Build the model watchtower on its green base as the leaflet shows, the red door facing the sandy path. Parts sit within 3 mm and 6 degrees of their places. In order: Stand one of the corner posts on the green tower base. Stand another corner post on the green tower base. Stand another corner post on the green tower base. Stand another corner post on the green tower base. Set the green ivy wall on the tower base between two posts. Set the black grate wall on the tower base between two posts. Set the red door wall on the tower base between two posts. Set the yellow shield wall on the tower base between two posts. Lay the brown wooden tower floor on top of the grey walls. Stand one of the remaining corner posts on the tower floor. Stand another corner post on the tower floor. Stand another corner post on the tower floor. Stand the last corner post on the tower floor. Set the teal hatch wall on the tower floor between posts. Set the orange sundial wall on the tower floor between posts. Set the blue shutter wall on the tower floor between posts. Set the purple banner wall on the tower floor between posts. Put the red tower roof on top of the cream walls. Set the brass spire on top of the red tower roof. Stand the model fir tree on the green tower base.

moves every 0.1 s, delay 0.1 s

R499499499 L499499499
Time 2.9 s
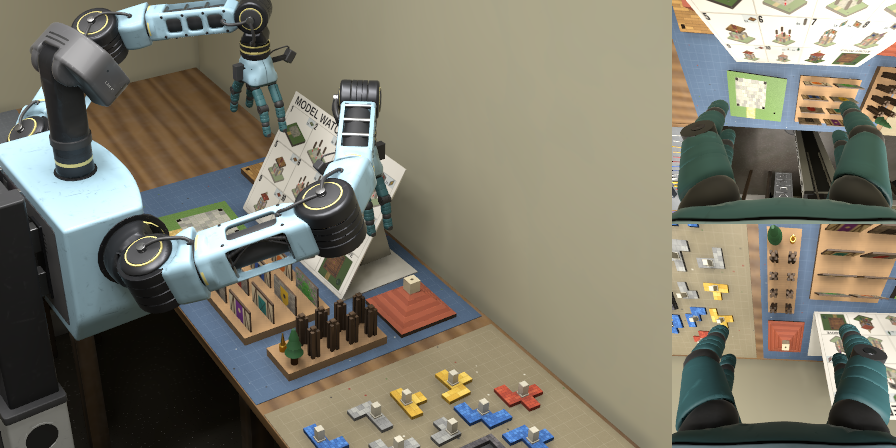C533 R508757653500600500443500582112t519434631i519566631m481566631r481434631e496713578 L458748728500600500557500418112t519566631i519434631m481434631r481566631e382706727

B500504499
B501513497
B503527493
B504540490
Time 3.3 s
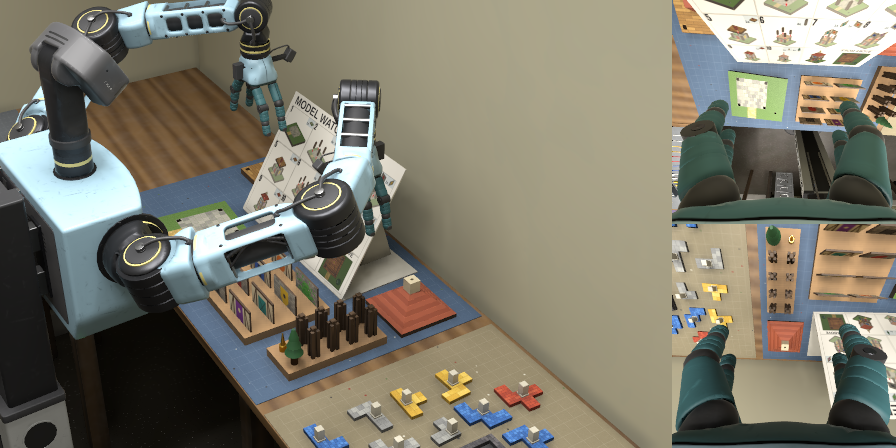C533 R507757654500600500443499582112t519434631i519566631m481566631r481434631e495713579 L458747730500600500557501418112t519566631i519434631m481434631r481566631e382706729

B505551487
B506558485
B506562484
B506562485
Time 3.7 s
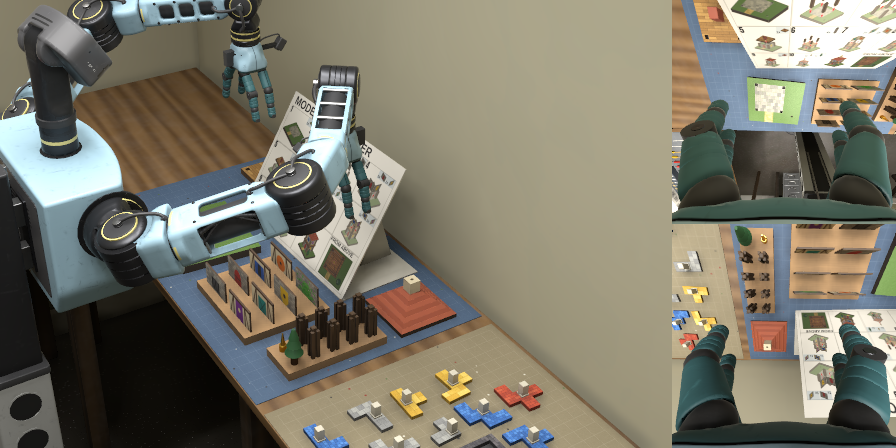C533 R498756669500600500447500584112t519434631i519566631m481566631r481434631e484713593 L451748747500600500554500416112t519566631i519434631m481434631r481566631e376706746

B506558486
B505550487
B504540489
B502528493
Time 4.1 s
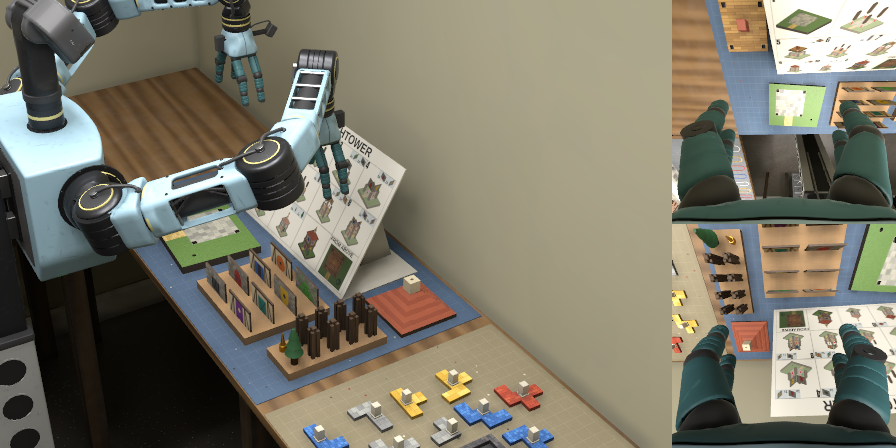C533 R489756685500600500450500587112t519434631i519566631m481566631r481434631e472713609 L445748765500600499550500413112t519566631i519434631m481434631r481566631e371706767

B501514496
B501509497
B504517492
B508533486
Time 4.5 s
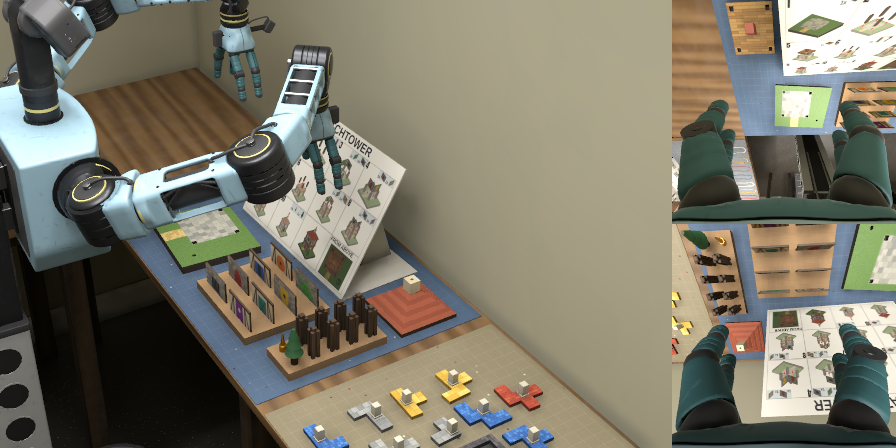C533 R487756688500600500451500587112t519434631i519566631m481566631r481434631e468714615 L445747768500600500549500413112t519566631i519434631m481434631r481566631e369706774

B512546480
B514552479
B513551479
B511543482
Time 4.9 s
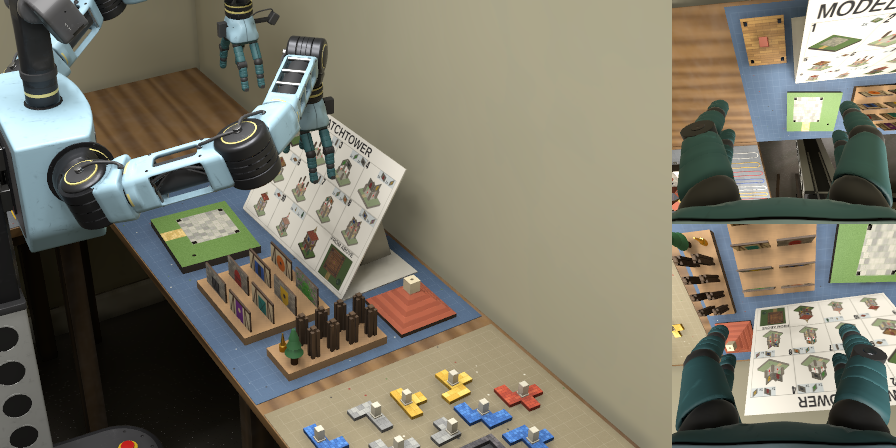C533 R484756702500600500456500590112t519434631i519566631m481566631r481434631e462713627 L446748784500600499544500410112t519566631i519434631m481434631r481566631e371706790

B507529487
B503513494
hold
hold
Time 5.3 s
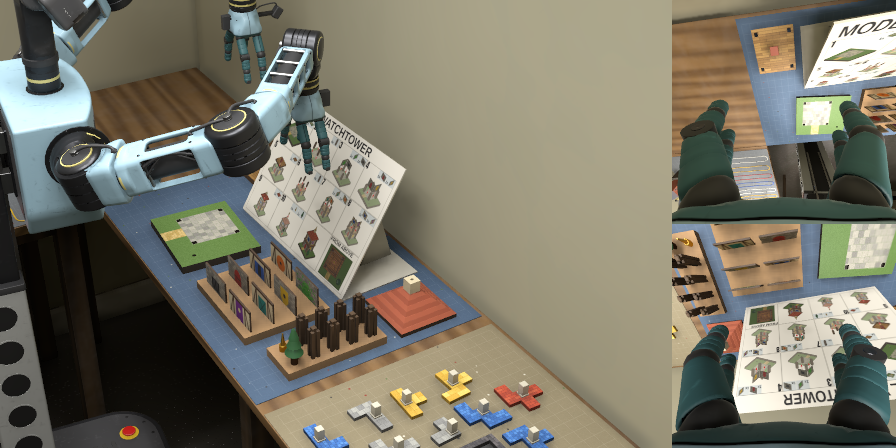C533 R482756707500600500459500591112t519434631i519566631m481566631r481434631e457714635 L447748790500600500541500409112t519566631i519434631m481434631r481566631e373706803

R499500499
hold
hold
hold
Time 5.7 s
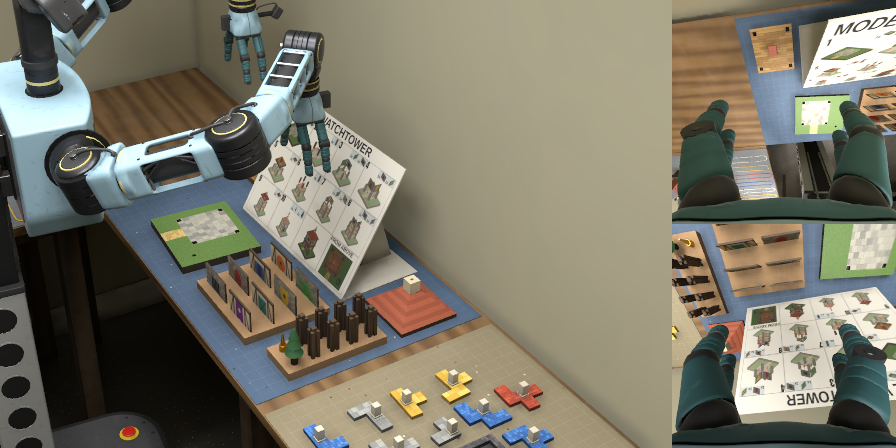C533 R483757706500600500459500591112t519434631i519566631m481566631r481434631e457713635 L447748790500600500541500409112t519566631i519434631m481434631r481566631e372706802

hold
hold
hold
hold
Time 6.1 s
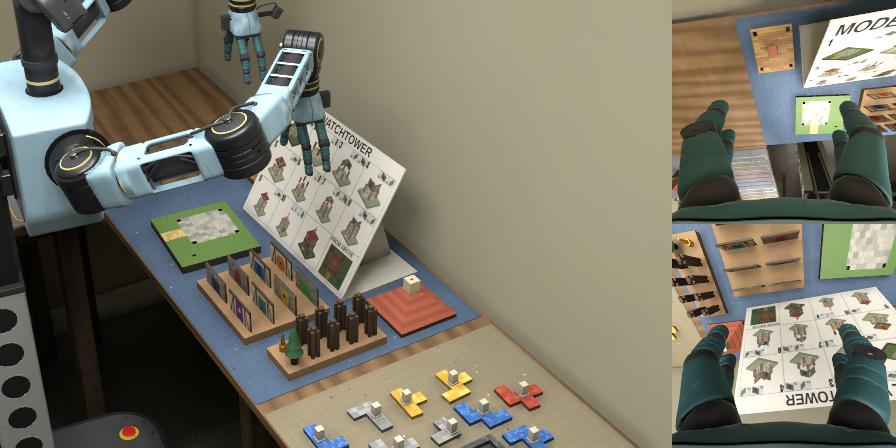C533 R482757706500600500459500591112t519434631i519566631m481566631r481434631e457713635 L447748790500600500541500409112t519566631i519434631m481434631r481566631e372706802

hold
R502504495t500512500i500488500m500488500r500512500 L500506502t500488500i500512500m500512500r500488500
R505508490 L502511503
R508512485t500511500i500489500m500489500r500511500 L504517505500499500500t500489500i500511500m500511500r500489500
R510514482500499500500t500510499i500490499m500490499r500510499 L505519506t500489499i500510499m500510499r500489499
